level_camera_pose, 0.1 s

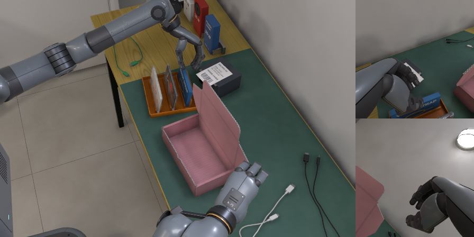R 162 836 467, 41 67 62, 44 -74 51, 22, tips 17 27 123, 25 66 125, 6 66 124, -14 66 121. L 41 956 956, -3 86 -52, -97 -15 -19, 24, tips 16 -26 123, 25 -67 124, 6 -67 124, -14 -67 121. Base. Camera 1861, 0 79 61, 100 0 0
R540709367541567562544426551022t500500500i500500500m500500500r500500500 L510739489497586448403485481024t500500500i500500500m500500500r500500500 B500500500

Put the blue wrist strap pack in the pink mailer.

Ri500499500m500501500 L510741490497586448403485481023t500499500i500501500
